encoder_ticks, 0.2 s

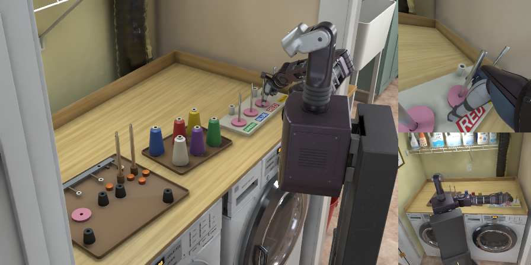R joints 87 113 -117 76 69 -23 75, 220 -719 46, 37 4 -93, 12 -99 1, 54, tips 13 -6 105, 12 85 105, 5 37 61, -8 33 53, -18 33 48. Torso joints 829. Base. Camera 107 1213 1054, 16 -84 -52, -98 -19 0
3033,3333,717,2908,2830,1792,2901,54,13,-6,105,12,85,105,5,37,61,-8,33,53,-18,33,48,829,0,0,2048

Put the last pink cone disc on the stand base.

2983,3376,867,2956,2880,1694,2826,54,13,-6,105,12,85,105,5,36,62,-8,33,54,-18,34,49,829,0,0,2048
